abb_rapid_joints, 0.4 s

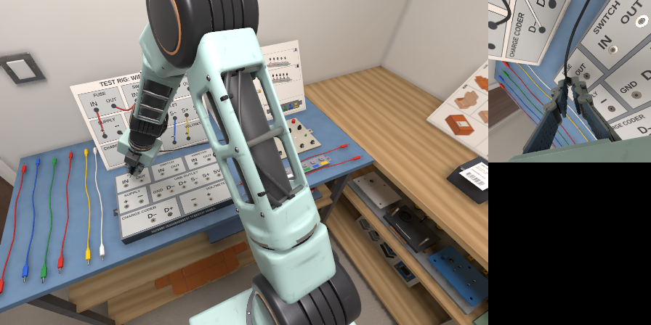R joints -5 36 13 109 37 12 16, 584 227 96, 36 36 -86, -50 -71 -50, 10. Torso joints 369. Base. Camera -8 103 683, 61 -27 -75, -41 -91 0
MoveAbsJ [-5.0,35.8,13.5,108.6,36.7,11.9,16.3], vmax, fine, tool0;
g_MoveTo 10.5;
Set_torso [369.2];
Set_base [0.0,0.0,0.0];

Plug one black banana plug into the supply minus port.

MoveAbsJ [-34.0,27.8,-10.0,121.4,27.0,0.2,16.8], vmax, fine, tool0;
g_MoveTo 0.0;
Set_base [0.0,0.1,0.0];
